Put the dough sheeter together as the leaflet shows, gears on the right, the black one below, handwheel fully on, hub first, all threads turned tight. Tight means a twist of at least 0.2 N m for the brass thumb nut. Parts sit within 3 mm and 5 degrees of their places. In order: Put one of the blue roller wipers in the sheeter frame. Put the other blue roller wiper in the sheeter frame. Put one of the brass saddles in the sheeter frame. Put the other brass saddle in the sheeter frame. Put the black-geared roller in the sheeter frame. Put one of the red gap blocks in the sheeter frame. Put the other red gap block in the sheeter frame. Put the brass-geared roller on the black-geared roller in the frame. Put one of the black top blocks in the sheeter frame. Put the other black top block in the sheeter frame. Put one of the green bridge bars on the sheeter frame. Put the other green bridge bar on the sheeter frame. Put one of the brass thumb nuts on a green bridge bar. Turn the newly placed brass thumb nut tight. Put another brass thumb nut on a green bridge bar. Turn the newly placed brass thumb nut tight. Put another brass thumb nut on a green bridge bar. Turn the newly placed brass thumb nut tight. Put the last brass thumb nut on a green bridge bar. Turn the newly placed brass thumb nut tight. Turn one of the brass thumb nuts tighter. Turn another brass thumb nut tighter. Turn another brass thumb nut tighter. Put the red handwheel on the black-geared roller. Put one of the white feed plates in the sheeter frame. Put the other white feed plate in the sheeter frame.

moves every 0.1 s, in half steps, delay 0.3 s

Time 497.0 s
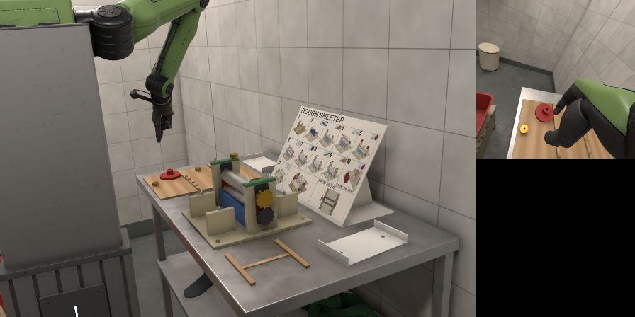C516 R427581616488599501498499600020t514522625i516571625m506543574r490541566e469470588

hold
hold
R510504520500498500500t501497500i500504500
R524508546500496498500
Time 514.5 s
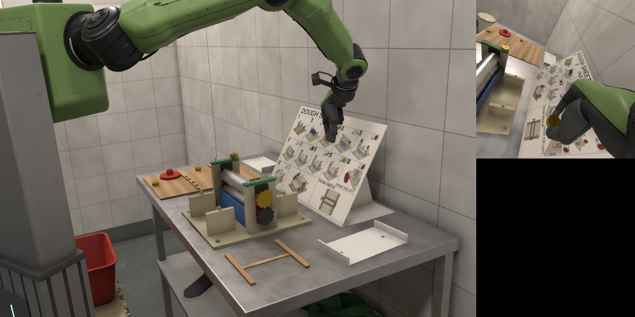C516 R559569525498600496495504600010t515530624i515565625m507545563r490543556e518476468

hold
hold
hold
hold
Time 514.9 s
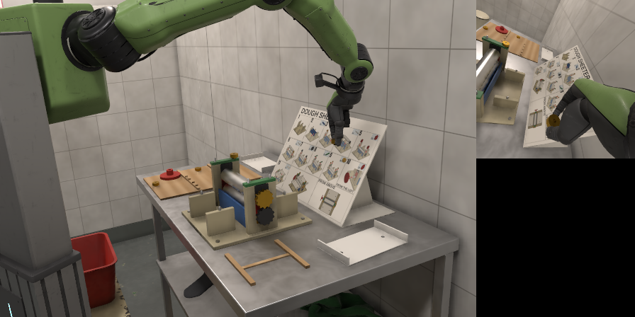C516 R560569521498600496498504600010t515530624i515565625m507545563r490543556e517476464

hold
R497494497
R497486497e500488500
R495480497e500480500
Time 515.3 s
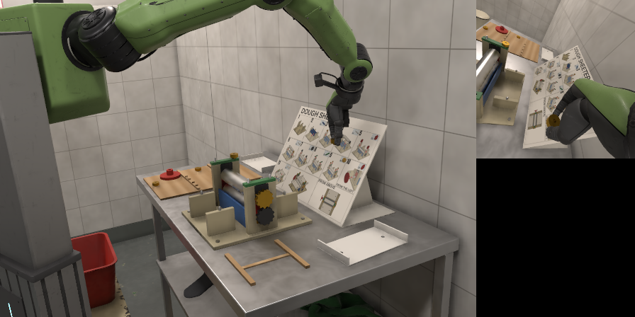C516 R560569521498600496498504600010t515530624i515565625m507545563r490543556e518475465

R495484497
hold
hold
hold
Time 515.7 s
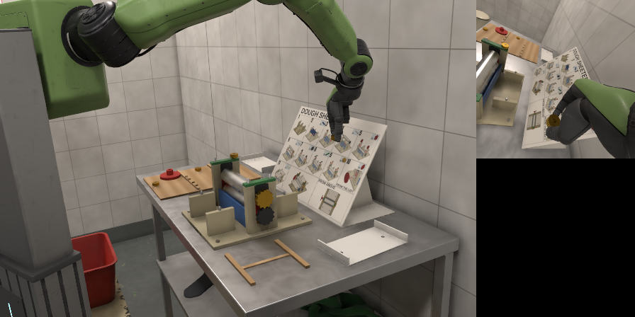C516 R560566521498600496498504600010t515530624i515565625m507545563r490543556e518473465

hold
hold
R477506499500490500500
R459514499500482500500
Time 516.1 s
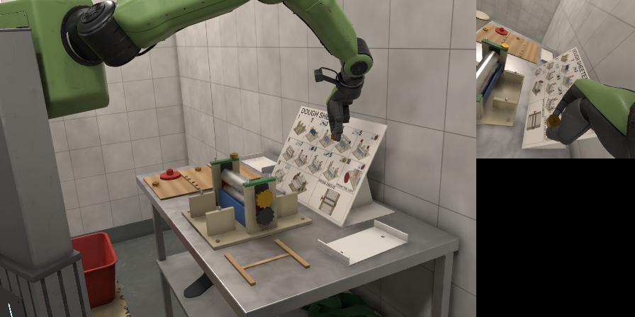C516 R560566521498600496498504600010t515530624i515565625m507545563r490543556e517473465

R443522500500474500500
R433524502500468502500
R429524501502464502500
R429522501502464502500
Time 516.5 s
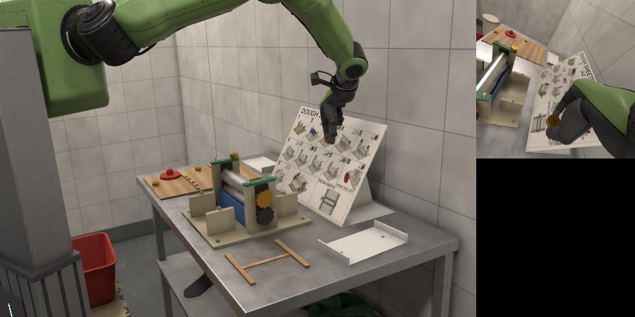C516 R554568522499600496489504599010t515530624i515565625m507545563r490543556e518473465

R428522499502464502500
R430520497502464502500
R429520495502466502500t500515495
R429520495504466501500
